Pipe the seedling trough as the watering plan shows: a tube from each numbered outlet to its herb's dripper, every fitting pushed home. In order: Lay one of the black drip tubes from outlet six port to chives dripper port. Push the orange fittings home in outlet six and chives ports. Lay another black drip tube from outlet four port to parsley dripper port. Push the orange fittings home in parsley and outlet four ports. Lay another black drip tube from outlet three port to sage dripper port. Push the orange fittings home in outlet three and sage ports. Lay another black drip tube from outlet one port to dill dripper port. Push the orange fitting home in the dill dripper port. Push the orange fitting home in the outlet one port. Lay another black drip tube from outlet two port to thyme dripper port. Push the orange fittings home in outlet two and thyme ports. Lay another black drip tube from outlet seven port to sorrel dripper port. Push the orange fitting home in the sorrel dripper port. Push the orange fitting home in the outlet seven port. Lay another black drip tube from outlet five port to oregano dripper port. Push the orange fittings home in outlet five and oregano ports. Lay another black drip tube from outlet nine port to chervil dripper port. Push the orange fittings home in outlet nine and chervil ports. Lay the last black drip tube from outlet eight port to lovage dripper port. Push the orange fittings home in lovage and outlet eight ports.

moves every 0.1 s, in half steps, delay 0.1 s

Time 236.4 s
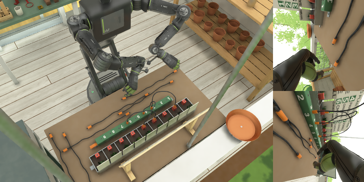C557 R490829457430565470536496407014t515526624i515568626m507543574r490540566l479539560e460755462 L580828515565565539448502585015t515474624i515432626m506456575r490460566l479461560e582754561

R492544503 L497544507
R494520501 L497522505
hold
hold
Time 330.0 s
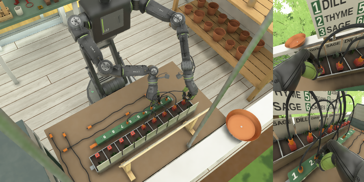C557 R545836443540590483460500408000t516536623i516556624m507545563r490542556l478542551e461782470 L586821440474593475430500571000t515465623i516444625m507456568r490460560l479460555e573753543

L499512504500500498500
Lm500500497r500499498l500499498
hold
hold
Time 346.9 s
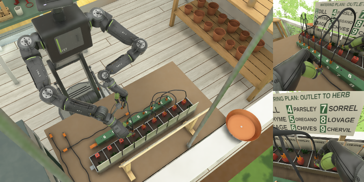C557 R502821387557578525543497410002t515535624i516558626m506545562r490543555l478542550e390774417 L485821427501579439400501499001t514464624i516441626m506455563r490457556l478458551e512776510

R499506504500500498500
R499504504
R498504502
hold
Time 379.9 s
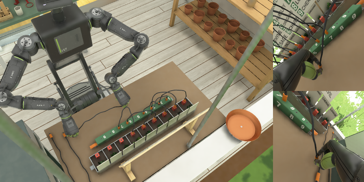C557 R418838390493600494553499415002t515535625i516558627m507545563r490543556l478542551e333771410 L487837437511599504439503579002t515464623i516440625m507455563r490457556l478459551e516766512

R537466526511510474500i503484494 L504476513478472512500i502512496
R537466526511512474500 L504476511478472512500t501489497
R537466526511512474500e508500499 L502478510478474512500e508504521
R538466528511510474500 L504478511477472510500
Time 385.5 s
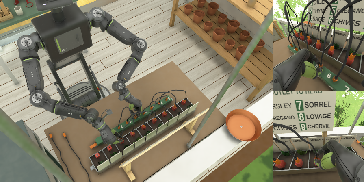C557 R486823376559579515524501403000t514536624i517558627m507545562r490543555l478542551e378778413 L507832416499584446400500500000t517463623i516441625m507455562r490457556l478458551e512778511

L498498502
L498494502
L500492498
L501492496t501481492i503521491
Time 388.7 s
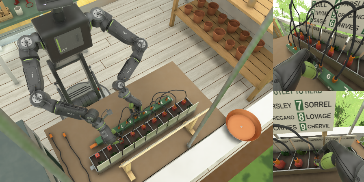C557 R486823376559579515524501403000t516536624i516558626m507545562r490543555l478542551e377778413 L507832416501578438400501500000t515463623i516441625m507455562r490457556l478458551e512780514

L498502500t504473488i506527487
L498504500
L498506500t503476490i503524489
R498502502 Lt503473488i505526487
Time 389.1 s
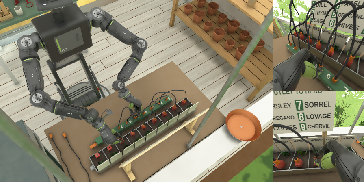C557 R486823376559579515524501403000t516536624i517558626m507545562r490543555l478542551e378778413 L507833416501578437400501500000t515463623i516442625m507455562r490457556l478458551e512780514

hold
hold
R498506502 L498508502i504527487
R498510502 L498512502
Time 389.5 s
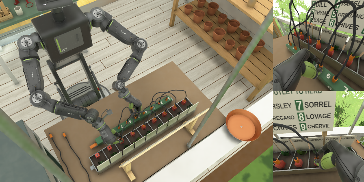C557 R486823376559579515524501403000t516536624i517558626m507545562r490543555l478542551e378778413 L507833416501578437400501500000t515463623i517441625m507455562r490457556l478458551e512780514

R498514502 L498512502
R498516502
hold
R498514500
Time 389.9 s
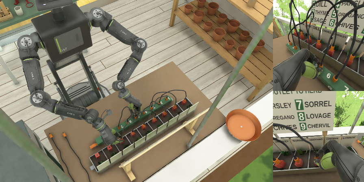C557 R486824376559579515524500403000t516536624i517558626m507545562r490543555l478542551e378779414 L507833416501578437400501500000t515463623i517441625m507455562r490457556l478458551e512781514

hold
hold
hold
hold
R498504502500500500500t501517494i502482493 L498504500t502485494i502516494
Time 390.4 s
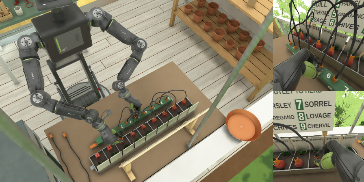C557 R486824376560579515524500403000t516536624i517558626m507545562r490543555l478542551e378779414 L507833416501578437400501500000t515463623i517441625m507455562r490457556l478458551e512781514

R498498500t500502500i500498500 L496498501500500500500t500499500i500502500
R498498500t500498500i500502500 Lt500502500i500498500
R498498500500500502500t501496500i501504500 L498498500502500500500t500504500i500497500
R498496502496500513500t500492500i500508499m500500502r500499502l500499501 L500496498514500499500t500507500i500494500m500500502r500501502l500501501
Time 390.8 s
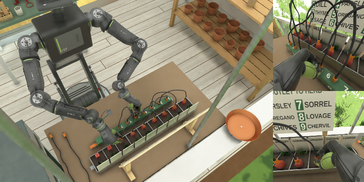C557 R486824376560579515524500403003t516535625i516560627m507545562r490543555l478542551e378779414 L507833416501578437400501500002t515464624i516440625m507455562r490457556l478458551e512781514

R500490502492500524500t499490499i499509498m500500504r500498504l500498504 L501490496527500501500t500508500i499493500m500500504r500502504l500501503
R502486502491500530500t499495500i499505499m500499508r500496505l501497504 L503486495533500502500i499497500m499501506l501502505
R503488504493500530500i499501500m500498508r500498506l501499505e546462508 L504488497533500502500m499500506r500501506l501503504e490470459
R501492504495500519500i500498500m500499507r500500504 L500492500521500502500t500501501l501501504
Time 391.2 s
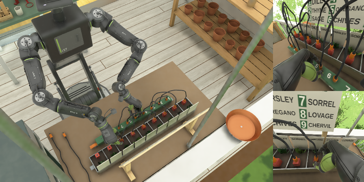C557 R486823376544589511524500403016t515526624i515568625m507544568r490540560l478539554e385772414 L507833415500589454400500501013t515472624i515433625m506455567r490459560l478460554e510776507

Rt500501500i500498500m500499504r500501503l500500503 L498496500m500500502r500500504l501501504
R496498503m500500502r500500502l500499502 Lm500500502r500500502l500500503
Rm499500501r500500502l500500502 Lm500500502r500500502
Rr500500502 Lm500500502l500500501
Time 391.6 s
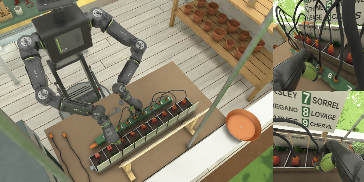C557 R486823376539592510524500403013t515527625i515567625m507543573r490540564l478539558e386771414 L507832415499591460400499501013t515473625i515434625m506455570r490459564l479461559e510775506

Lm500500502r500500501
Lm500500502
R496498501
Lm500500501
Lm500501501
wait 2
R500496502509500502500 L496496499501500494500
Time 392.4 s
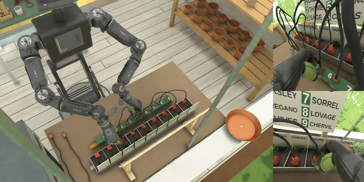C557 R486823376539592510524500403013t515527624i516567625m506543574r490541566l478539559e386771414 L507832415499591459400499501013t515473625i515434625m506457574r490459565l479461559e510775506

R504496499515500503500 L493496497500500490500
R502496500511500502500 L495496497499500492500
R498498500
hold
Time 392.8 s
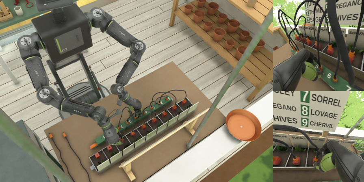C557 R487823376537591517524508403013t515527624i516567625m506543574r490541566l478539559e389770415 L507832415504591459400505501013t515473625i515434625m506457574r490459565l479461559e509775505

hold
R498496502502500500500t500505500i500495500 Lt500494500i500504500
R498498500504500501500 L500498502500500502500
Rt500505500i500495500 Lt500494500i500504500
Rt499505500i500494500 Lt500494500i500504500
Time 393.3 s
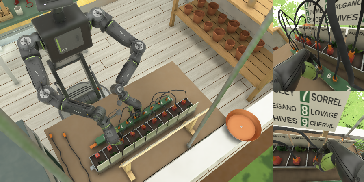C557 R487823376537591518524510403008t516530625i516563626m506543574r490541566l478539559e389770416 L507832415503591459400504501007t515469625i515437625m506457574r490459565l479461559e509775505

R496496503t499504500i500495500 L498498502t500495499i500504500
Rt500505500i501494500 Lt500497500i500505500
Rt501508497i501491497 Lt500491497i501508497
Rt503523490i504477489m500500498r500500498l501500498 Lt502476490i504523490m500500498r500500498l500499498
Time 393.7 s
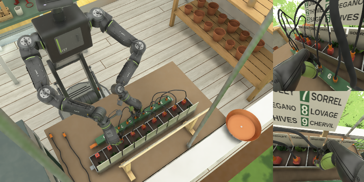C557 R487823376537591519524510403003t515534625i516559626m506543574r490541566l478539559e389770416 L507832415503591459400504501002t515465625i515439626m506457574r490459565l479461559e509775505

R498500502t505536481i507465479m501500497r500500497 L498500500t505463480i507534480m500500497r500500497l501500497
R498502502t505539479i507463477l501500497 L498502500t506461478i508537478m500500497l501499497
Ri505463477m500500497r500500497 L498502502t505464481i508535481m500500497r500500497l501499498
R496506503498500500500t507537480m500500497r500500497l501500498 L498504502t503472487i505528486m500500497r500500497l501500498
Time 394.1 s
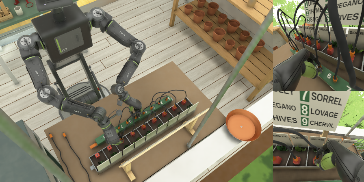C557 R487823376537591518524510403000t514536624i517557625m507543571r490540563l479540557e389770416 L507832415503591459400504501000t516462624i516441625m506456571r490459563l479460557e509775505

R495508505489500498500m500500497l500500498 L501508504501500504500t503475489i505526488m500500497l500500498
R491510508483500497500m500500497r500500497l500500498 L501510506501500508500t503471486i506529485m500500497r500500497l500500498
R493512507487500498500 Lt504467483i506533482m500500497l500500498
Rm500500497r500501497l500501498 Lt504464480i507536479m500500497r500499497l500499498
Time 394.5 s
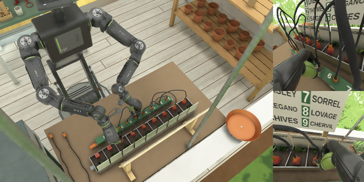C557 R486823376539591511524501403000t514536624i517557625m506543567r490540560l479540554e387772415 L507833415500591459400501501000t516463624i516441625m506456567r490459559l479460554e510775506

Lt504463479i508537478m500500497l500499498
R496510501 Lm500500497l500499498
Rt508537479m500501498r500501498l500501498 Lm500499498r499499499
R496512501504502501500 L494510503502500491500
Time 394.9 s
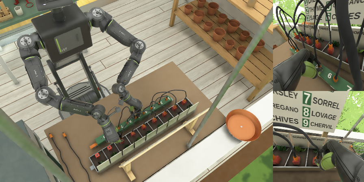C557 R486823376539591510524500403000t514536624i517557625m507543565r490541558l478541552e387772415 L507833415500591459400500501000t516462624i516441625m507456564r490459557l478459552e510775506

R498512498509500502500 L492512501501500484500
R498512500507500503500t507537480m500501499r499502499 L492512501502500487500
hold
hold
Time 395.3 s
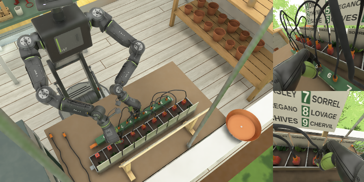C557 R487823376539591513524503403000t515536623i517557625m507545563r490543556l478541551e388772415 L506833415508591459400509501000t516462623i516440625m507455563r490458557l478459551e508776504

L499512504502500500500
hold
R496514503 L499514504
R494526503 L497524507
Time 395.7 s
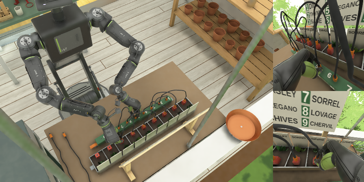C557 R487823376539591513524503403000t515536623i517557625m507545563r489543556l478541551e388772415 L506833415508591459400509501000t516462624i516440625m507455563r490458557l478459551e508776504

R494538503 L497534507
R495538505 L497534507
R497530505
hold
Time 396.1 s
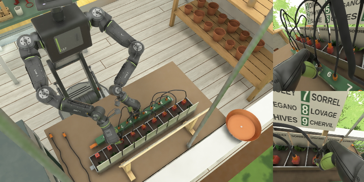C557 R486825376540591512524502403000t518536624i517557625m507545563r489543556l478541551e388773416 L506834415509590458400510501000t516461623i516439625m507455563r490458557l478459551e508778504

hold
R496514503502500502500t501520492i503479491 L498512502502500500500t501481492i503521492
R496502501500500500500t500501500i500499500 L496502501500500500500t499500500i500501500
R496500501t500498500i499502500 L496500501500500500500t500502500i500498500
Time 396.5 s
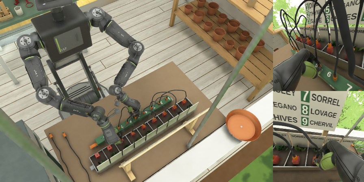C557 R486825376540591512524503403001t519535624i519557625m507545563r489543556l478541551e387773415 L506834415509590458401510501000t516461623i515439625m507455563r490458557l478459551e508778504

Rt499497500i498504500 Lt501504500i501496500
Rt498494499i498507499m500499503r500499502l500499501 Lt500509500i500494500m500500502r500500502l500501502
R494496503t497494500i498507500m500498504r501496504l501498505 L497496505t499510501i499494500m500500504r500500504l501503503
R486492501t497496500i498505500m500500506r500499505l500499504 L496490513t499507501i499499500m500500506r500501503l500501505e507490505
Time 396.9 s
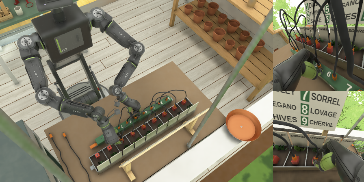C557 R486825376540591512524503403007t518531624i517561625m507545563r490543556l478541551e386773415 L506835415509590458401510501006t516466623i516435626m507455563r490458557l478459552e508778504

R473482499m500500504r500499503l501498504e477490486 L494482525m500500506r500502506l500501503
R456456506498496500500t499501500m500500503r500501504l501499504e453478474 L483458540r500501505l500500502
R444432514496492501500i500499500m500500502l501499504e435470469 L471436550502502500500r500501505l501500502
R435434524492488503500m500500502r500501503l500501503 L467436555506506497500i500501500m500500502
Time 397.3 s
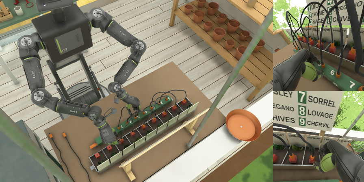C557 R479819376539591512526501403013t515527624i515567625m507544569r490541562l479539557e375769410 L504829421509590458401510501013t515473624i515433626m507455570r490460564l478461556e512773509

R430448531487482508500m500500502r500500502l500500501 L476450555508508497500l501500502
R430476531484476511500m500500502l500500501 L493472550509510496500m500500502
R433498524482472511500m500500502r500499501 L509490549512512498500l500500502
R433510522482470511500m500500502r500499501 L519500549512514498500m499500502e522480545
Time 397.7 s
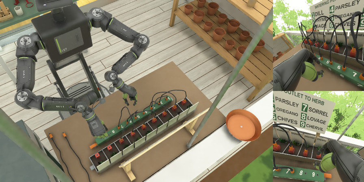C557 R464811382533594507540493409012t515528624i515566625m507544571r490541565l478539559e359766406 L500820433509593463401513509013t515473624i515434626m507456572r490460566l479461558e517770516

R429510525480470512500m499500502 L522500551509514496500
R427510525480472512500 L522502551509514496500m500501501
R427512525482472511500m500500501r500500501e432486504 L522502551511512496500
R429514523482470513500m500500501 L522502551511512496500
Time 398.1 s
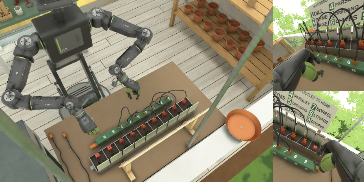C557 R448813386524597498560484421012t515528624i515566625m506544573r490540565l478539560e342764407 L505821444508595470403514520013t515473624i515434626m506456574r490460566l478461560e521766528

R429512521480470512500 L522500551509514496500
R431512521480472512500 L522500551509514494500
R434514518480472512500 L520500551511512496500
R443514512480472512500 L517498546511512496500
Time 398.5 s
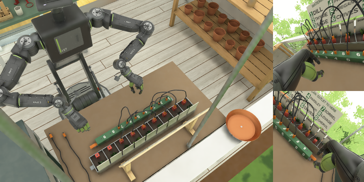C557 R434816390517598489575480437012t515528624i515566625m506543574r490540566l478539560e331762409 L510822454508597475406516529012t515473624i515434626m507457574r490460566l478461560e523764537

R452514507482472511500 L517496540511512496500e503482540
R456514506482470511500 L517496538509514496500e502480542
R458512504480472512500 L515496538509514496500e499482541
R458512504480472512500 L515496540511512496500
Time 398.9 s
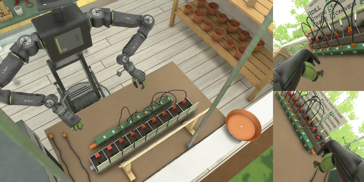C557 R422820391512596476590479461012t515528624i515566625m506543574r490540566l478539560e318760414 L514821464510598483410516541012t515473624i515434626m507457574r490460566l478461560e524759550

R458514504480472512500 L515494540511512496500
R458514502480472512500 L515494540509512496500
R456514502480472512500 L515494538509514496500
R456516502482472511500 L515494538511514496500
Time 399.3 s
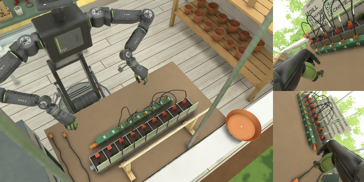C557 R414822391510593465597483482012t515528624i515566625m506543574r490540566l479539560e313758417 L518821472511599490414515549012t515473624i515434626m507457574r490460566l478461560e523757558

R458516502482472511500 L515494538511512496500
R458514502480472512500 L515494538509512494500
R456516502480470512500 L515494538509512494500
R460518501480470512500 L515494538511512496500
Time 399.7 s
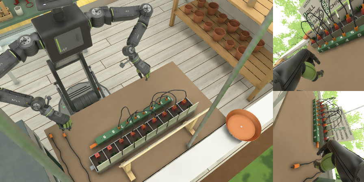C557 R403826391511587452599492508012t515528624i515566625m506543574r490540566l478539560e304756422 L522820481515599497421514560012t515473624i515434626m507457574r490460566l478461560e521755570

R464522501481474510500 L515496536509512496500
R474538501489484506500 L510498523506508499500
R486550503 L504500511
R494536503
